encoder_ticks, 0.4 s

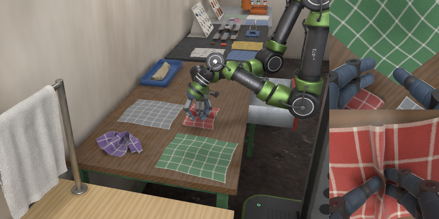R joints -32 15 77 -36 -111 -65, 484 -42 859, 0 0 -100, 1 100 0, 1, tips 0 -11 146, 12 8 147, -12 5 147. L joints -9 -7 122 -23 -82 -146, 456 208 973, 0 0 -100, 87 49 0, 23, tips 0 21 145, 12 -20 147, -12 -20 147. Torso joints 724. Base. Camera 250 1348 1585, 26 -86 -45, -96 -28 -3
1687,2214,2921,1643,783,1313,1,0,-11,146,12,8,147,-12,5,147,1949,1966,3435,1781,1116,389,23,0,21,145,12,-20,147,-12,-20,147,724,0,0,2048

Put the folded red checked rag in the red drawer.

1690,2197,2974,1635,783,1258,0,0,3,139,12,-4,142,-12,-5,141,1948,1965,3436,1781,1116,389,23,0,21,145,12,-20,147,-12,-20,147,724,0,0,2048
